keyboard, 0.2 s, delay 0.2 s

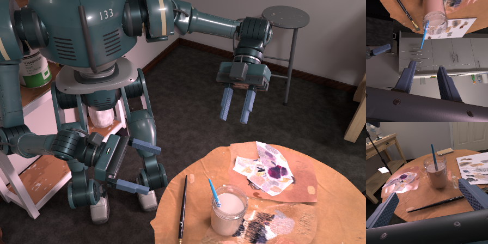R -73 603 480, 96 23 -16, -18 4 -98, 110. L 121 472 530, -25 62 -74, 84 -24 -48, 40. Camera 746, 1 68 73, 100 -1 0

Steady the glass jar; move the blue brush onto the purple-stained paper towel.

R> d27 f13 s7 k1 e4 l2 L> a8 f21 s18 i3 e3 l1
